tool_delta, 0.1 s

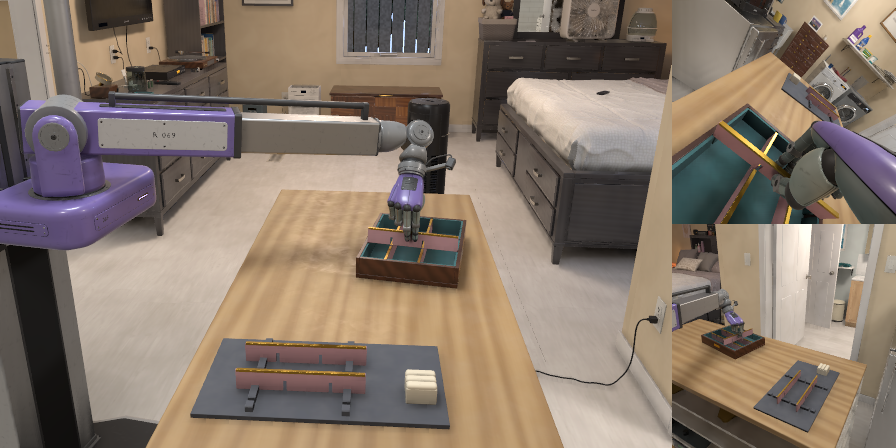R 175 538 1351, -1 100 1, -23 0 -97, 1, tips 15 38 122, 24 54 121, 6 54 122, -8 28 64, -17 31 56. Base. Camera 618, 0 35 94, 100 0 0

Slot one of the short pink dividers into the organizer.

R500503502500500500499t501508497i499496499m499495498r500500499l501500501 B500500500
